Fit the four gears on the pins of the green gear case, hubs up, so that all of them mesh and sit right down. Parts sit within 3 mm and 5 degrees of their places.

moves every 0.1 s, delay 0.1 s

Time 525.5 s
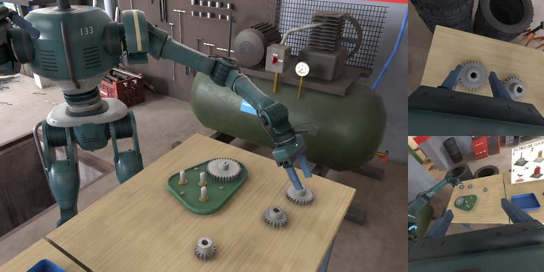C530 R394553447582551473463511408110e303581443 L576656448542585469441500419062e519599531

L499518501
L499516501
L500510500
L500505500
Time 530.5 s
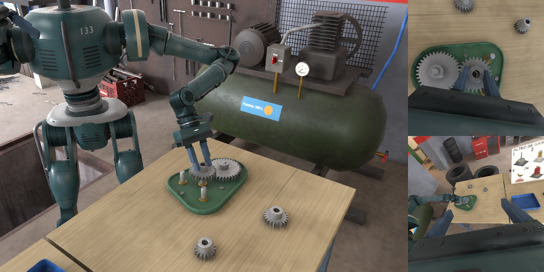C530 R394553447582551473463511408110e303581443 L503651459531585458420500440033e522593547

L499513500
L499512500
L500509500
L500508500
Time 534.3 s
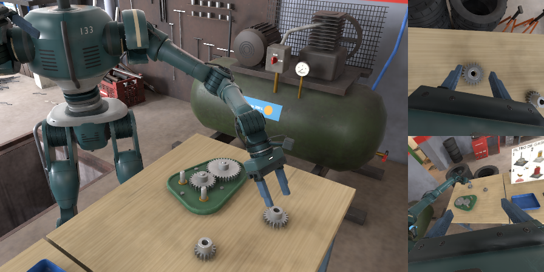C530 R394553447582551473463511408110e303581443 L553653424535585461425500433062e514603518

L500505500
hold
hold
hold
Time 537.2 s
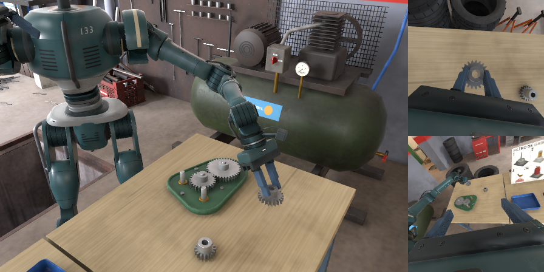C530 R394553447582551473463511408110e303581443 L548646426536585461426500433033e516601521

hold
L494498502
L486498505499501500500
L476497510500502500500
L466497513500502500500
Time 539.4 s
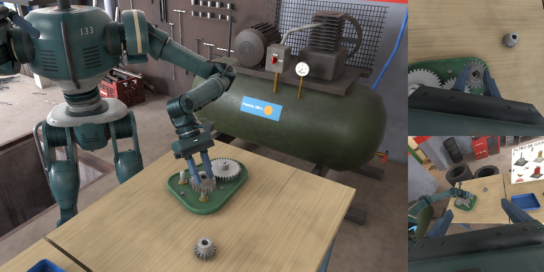C530 R394553447582551473463511408110e303581443 L504649442532585458421500439033e518604533

L499510501
L500512500
L500513500
L500512500
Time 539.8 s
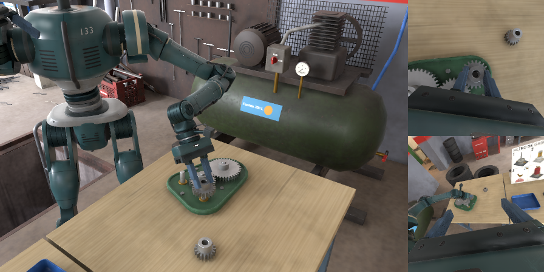C530 R394553447582551473463511408110e303581443 L504654442532585458420500440033e517605533

L500510500
L500508500
L500507500
L500504500
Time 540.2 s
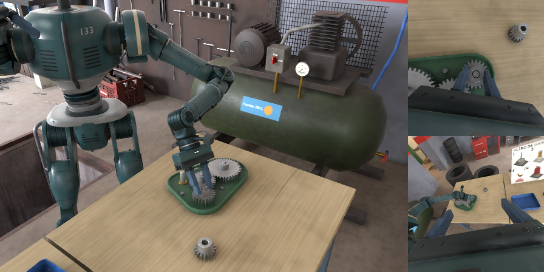C530 R394553447582551473463511408110e303581443 L504659442532585458420500440033e516607533

hold
hold
L500503500500500500515
hold
hold
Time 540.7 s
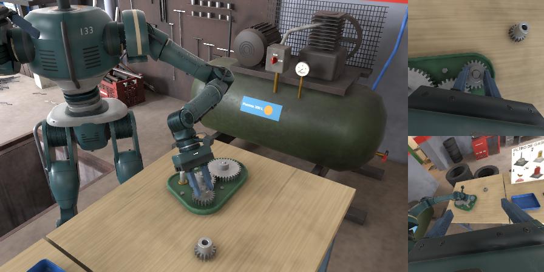C530 R394553447582551473463511408110e303581443 L504660442532584457420500440035e516608533

L500500500
hold
hold
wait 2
L500495500
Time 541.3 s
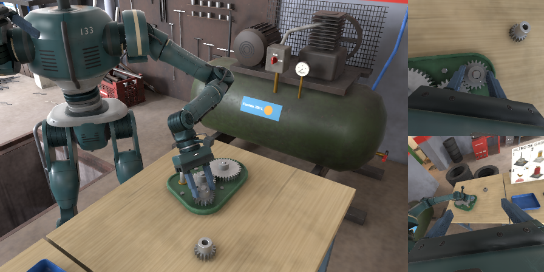C530 R394553447582551473463511408110e303581443 L504660442532585457420500440048e516608533

L500488499500501500500
L500478492500503500500
L500473482500505500514
L500479468501506500500
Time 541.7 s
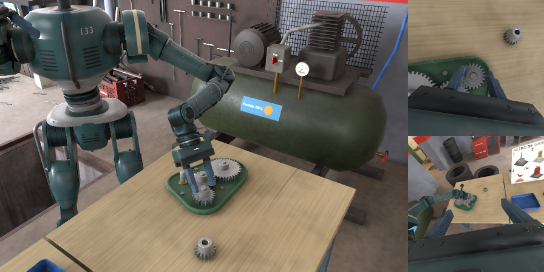C530 R394553447582551473463511408110e303581443 L504653439531584456418500443048e516606532

L501488457501507500500
L501495452500508500500
L501498450500508500500
L500499450500507500500
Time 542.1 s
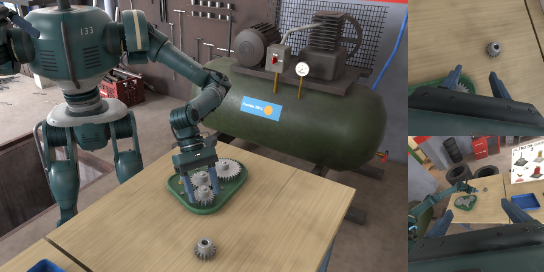C530 R394553447582551473463511408110e303581443 L504649420525585454412500452062e512607519

L500500451500507500500
L501502455500507500500
L501504462499506500500
L500508476499504500500
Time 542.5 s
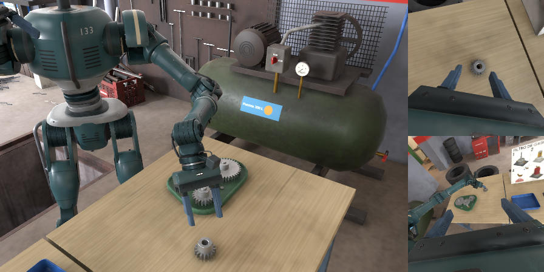C530 R394553447582551473463511408110e303581443 L504650400520586453408500462062e504607502

L500512489
L501512496
L501510500
L500505500
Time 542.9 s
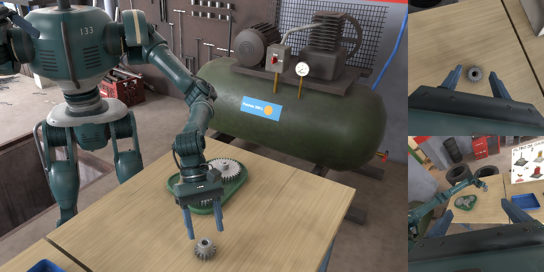C530 R394553447582551473463511408110e303581443 L504654395518586452407500464062e499607496

L500502500
hold
hold
L500504500
L499508499500500500486
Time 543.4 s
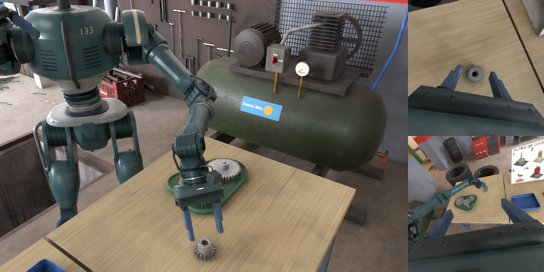C530 R394553447582551473463511408110e303581443 L504655395519586452407500464062e499607496

L499513499
L499517499
L500516500
L500511500
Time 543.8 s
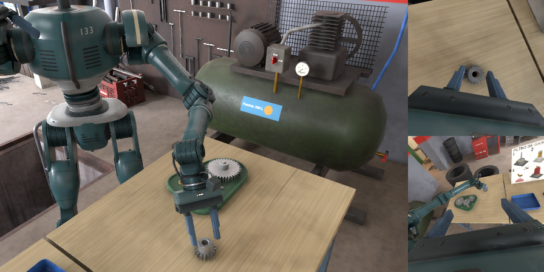C530 R394553447582551473463511408110e303581443 L504661395519586452407500464048e498609496

L500505500
hold
hold
L500500500500500500460
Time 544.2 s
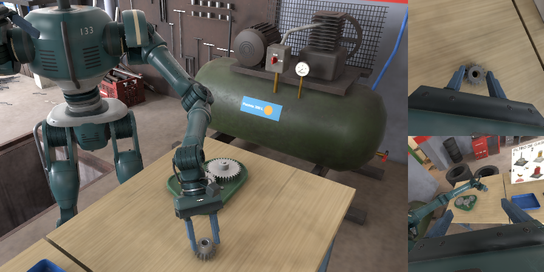C530 R394553447582551473463511408110e303581443 L504664395519586452407500464048e497610496

L500500500500500500460
L500500500500500500460
L500500500500500500463
hold
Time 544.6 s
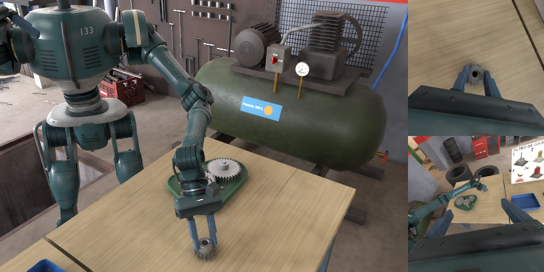C530 R394553447582551473463511408110e303581443 L504664395519586452407500464034e497610496

hold
L500498500
L500491500
L500481501
L499469502
L498464506
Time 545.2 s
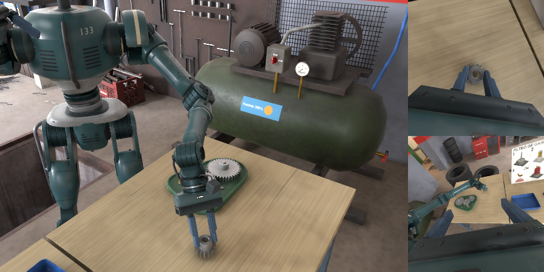C530 R394553447582551473463511408110e303581443 L504661395519586452407500464034e498609496

L497467511
L497476514
L498488509
L499497503
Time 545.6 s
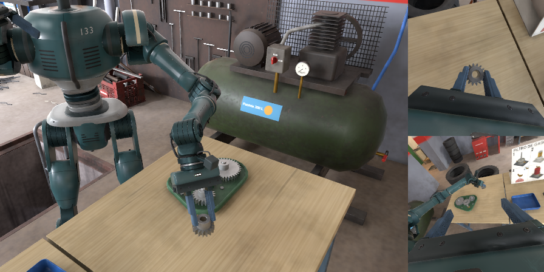C530 R394553447582551473463511408110e303581443 L503647399519586452407500464034e503605500

hold
hold
L498499506
L496498515500499500500
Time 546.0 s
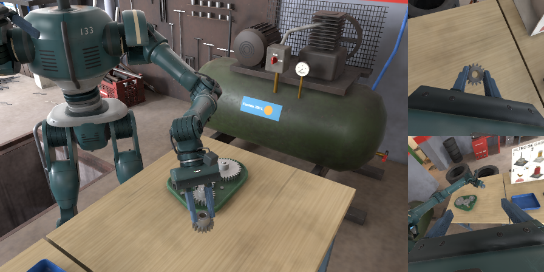C530 R394553447582551473463511408110e303581443 L503646400518586452407500464034e504605500

L493498528500497500500
L490498539500497500500
L488498546500497500500
L487498551500496500500
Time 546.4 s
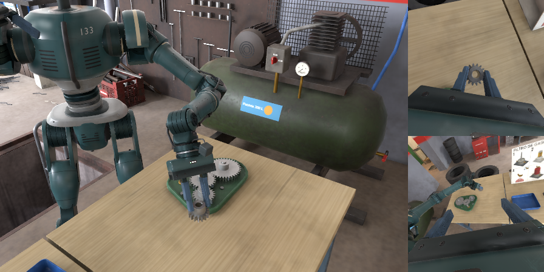C530 R394553447582551473463511408110e303581443 L500645411520585452408500461034e508607509

L487498552501495500500
L487498552501495500500
L487498552500496501500
L487498551500496501500
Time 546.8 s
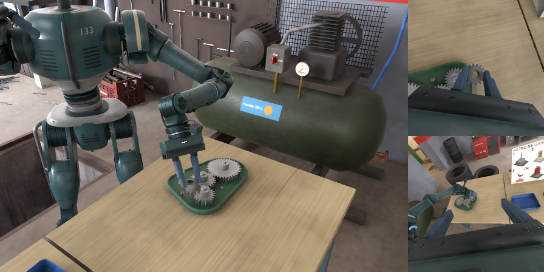C530 R394553447582551474463511408110e303581443 L494644433524585454411500455034e515606525

L487498551501496500500e511484530
L488500549501496500500e510482529
L491505537501497500500
L494510522500498500500
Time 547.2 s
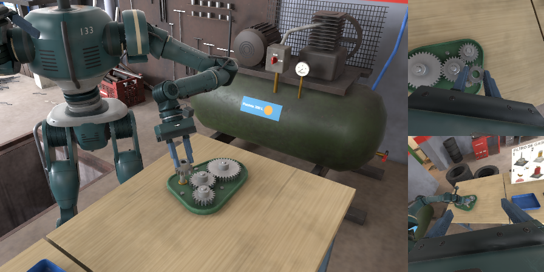C530 R394553447582551474463511408110e303581443 L488643455526585455414500450034e520599539

L497511510
L499509503
L500505501
hold
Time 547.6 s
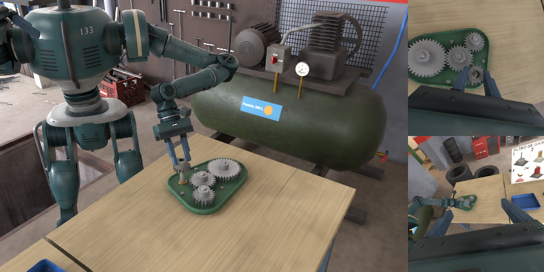C530 R394553447582551473463511408110e303581443 L487648461527585455414500448034e520599543

hold
hold
L501501499500499500500
L501504499
L500508500
